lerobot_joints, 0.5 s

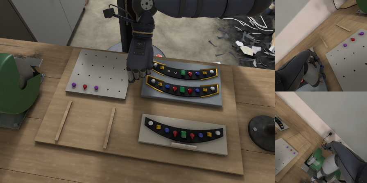R joints 121 65 -75 112 -89 100 -133, 451 -292 343, 0 0 -100, 100 0 0, 96, tips 15 -12 123, 21 106 124, 4 106 125, -13 107 122, -28 104 102. L joints 85 28 -87 115 50 -85 79, 505 22 65, 0 0 -100, -99 16 0, 2, tips 18 -35 106, 19 -59 108, 7 -44 64, -10 -41 58, -21 -41 53. Torso joints 573. Camera 863 32 585, -50 0 -87, 0 100 0
{"right_j1.pos": 121.1, "right_j2.pos": 65.0, "right_j3.pos": -74.7, "right_j4.pos": 112.0, "right_j5.pos": -88.6, "right_j6.pos": 100.2, "right_j7.pos": -133.2, "right_grip.pos": 100, "right_thumb_x.pos": 14.9, "right_thumb_y.pos": -12.0, "right_thumb_z.pos": 123.1, "right_index_x.pos": 21.1, "right_index_y.pos": 105.6, "right_index_z.pos": 124.2, "right_middle_x.pos": 3.9, "right_middle_y.pos": 106.3, "right_middle_z.pos": 125.3, "right_ring_x.pos": -12.6, "right_ring_y.pos": 106.7, "right_ring_z.pos": 121.6, "right_little_x.pos": -28.1, "right_little_y.pos": 104.4, "right_little_z.pos": 102.2, "left_j1.pos": 85.1, "left_j2.pos": 28.1, "left_j3.pos": -87.2, "left_j4.pos": 115.5, "left_j5.pos": 49.9, "left_j6.pos": -84.6, "left_j7.pos": 78.8, "left_grip.pos": 2, "left_thumb_x.pos": 17.8, "left_thumb_y.pos": -34.7, "left_thumb_z.pos": 106.1, "left_index_x.pos": 18.5, "left_index_y.pos": -58.5, "left_index_z.pos": 107.9, "left_middle_x.pos": 6.5, "left_middle_y.pos": -44.0, "left_middle_z.pos": 64.3, "left_ring_x.pos": -9.7, "left_ring_y.pos": -41.4, "left_ring_z.pos": 57.7, "left_little_x.pos": -21.1, "left_little_y.pos": -40.6, "left_little_z.pos": 52.8, "t1.pos": 573.5}

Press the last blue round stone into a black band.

{"right_j1.pos": 121.7, "right_j2.pos": 64.3, "right_j3.pos": -74.4, "right_j4.pos": 110.7, "right_j5.pos": -88.3, "right_j6.pos": 101.0, "right_j7.pos": -133.7, "right_grip.pos": 100, "right_thumb_x.pos": 14.9, "right_thumb_y.pos": -12.0, "right_thumb_z.pos": 123.1, "right_index_x.pos": 21.1, "right_index_y.pos": 105.6, "right_index_z.pos": 124.3, "right_middle_x.pos": 3.9, "right_middle_y.pos": 106.3, "right_middle_z.pos": 125.3, "right_ring_x.pos": -12.6, "right_ring_y.pos": 106.7, "right_ring_z.pos": 121.6, "right_little_x.pos": -28.2, "right_little_y.pos": 104.3, "right_little_z.pos": 102.2, "left_j1.pos": 85.1, "left_j2.pos": 48.5, "left_j3.pos": -86.5, "left_j4.pos": 129.6, "left_j5.pos": 52.2, "left_j6.pos": -80.8, "left_j7.pos": 73.7, "left_grip.pos": 0, "left_thumb_x.pos": 18.5, "left_thumb_y.pos": -40.6, "left_thumb_z.pos": 103.1, "left_index_x.pos": 19.6, "left_index_y.pos": -52.7, "left_index_z.pos": 104.7, "left_middle_x.pos": 6.5, "left_middle_y.pos": -44.7, "left_middle_z.pos": 63.1, "left_ring_x.pos": -9.7, "left_ring_y.pos": -42.4, "left_ring_z.pos": 55.6, "left_little_x.pos": -21.1, "left_little_y.pos": -41.6, "left_little_z.pos": 50.8, "t1.pos": 565.6}
